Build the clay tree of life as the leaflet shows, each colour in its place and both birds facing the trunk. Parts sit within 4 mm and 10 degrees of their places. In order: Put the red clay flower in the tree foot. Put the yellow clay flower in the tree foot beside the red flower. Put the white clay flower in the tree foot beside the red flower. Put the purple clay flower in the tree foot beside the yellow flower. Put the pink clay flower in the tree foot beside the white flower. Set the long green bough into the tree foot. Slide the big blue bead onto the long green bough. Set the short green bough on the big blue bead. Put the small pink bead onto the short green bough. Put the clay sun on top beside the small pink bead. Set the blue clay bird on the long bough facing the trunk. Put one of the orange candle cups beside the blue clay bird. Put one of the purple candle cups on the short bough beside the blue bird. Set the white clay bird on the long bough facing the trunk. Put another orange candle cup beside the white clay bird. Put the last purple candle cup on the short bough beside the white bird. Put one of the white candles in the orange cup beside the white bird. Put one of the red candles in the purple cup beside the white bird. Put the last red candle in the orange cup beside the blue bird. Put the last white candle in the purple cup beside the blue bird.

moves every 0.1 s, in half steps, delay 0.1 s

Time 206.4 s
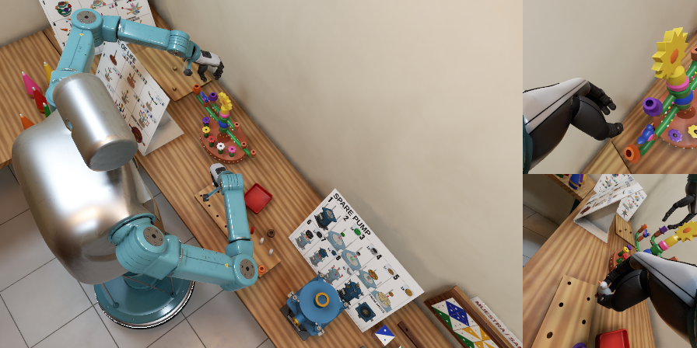C564 R493852414500600499475501597017t515529625i521561626m504561626e509803321 L481819505501600499409500458029t515475624i521431626m504431625e386762499

R524472541501536498500
R524472541500536500500
R524474541500536500500
R524474541500536500500
R524472541501536498500
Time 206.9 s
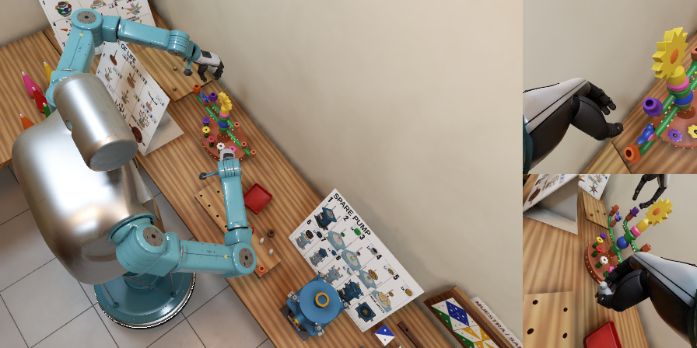C564 R500844427500600499512501599017t515529625i521561626m504561626e508805330 L481819505501600499409500458029t515475624i521431626m504431625e386762499

R524474541501536498500
R524474541500536500500
R524472541500536500500
R524472541501534498500
R524474541501534498500
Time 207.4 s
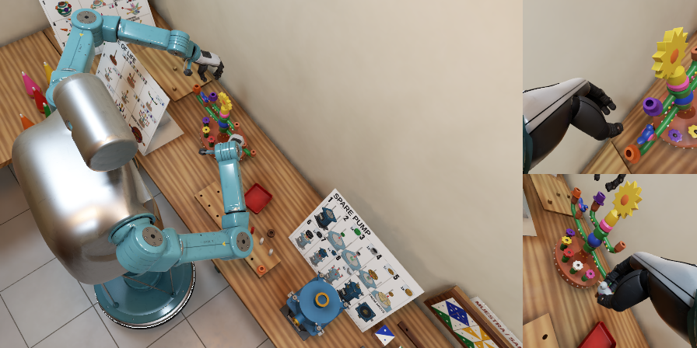C564 R506838436500600500541500591017t515529625i521561626m504561626e505804343 L481820505501600499409500458029t515475624i521431626m504431625e386762499

R524474541500536500500
R524474541500536500500
R524474541499536497500
R525476539499534497500
R522484537500532500500e487472551
